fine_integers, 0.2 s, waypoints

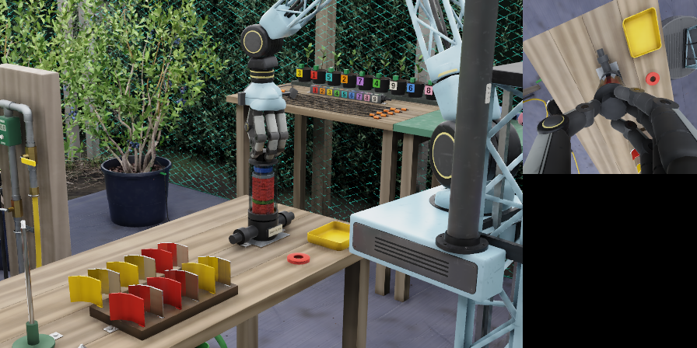R 670 16 241, -1 0 -100, -97 26 1, 39, tips 0 -26 175, 30 15 175, 0 36 179, -30 13 174. Camera -770 1302 745, 72 -64 -28, -66 -75 0
67046,1602,24132,19063,-24909,-45,3879,0,-2606,17539,3034,1548,17517,0,3602,17885,-3034,1331,17449

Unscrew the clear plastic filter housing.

67062,1675,24103,21188,-23119,-59,2370,0,-399,16642,3034,1142,17370,0,727,17118,-3034,1172,17362
